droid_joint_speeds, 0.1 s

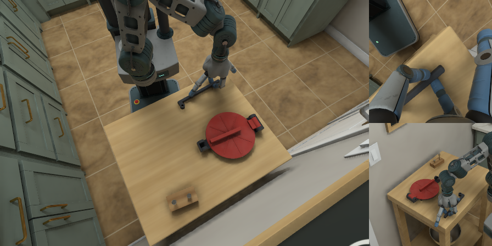R joints -8 -65 5 123 0 53 54, 315 316 17, 0 0 -100, 95 33 0, 8, tips 0 -13 157, 114 0 146, 0 13 157, -117 0 144. Torso joints 543. Camera 733 103 662, -37 6 -93, 22 98 -2

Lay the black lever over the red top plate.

[0.00, 0.00, 0.00, 0.00, 0.00, 0.00, 0.00, 1.00, 0.000, 0.000, 0.000, -0.022, 0.000, 0.015, 0.000, 0.000, 0.000, 0.000, 0.000, 0.000, 0.000]
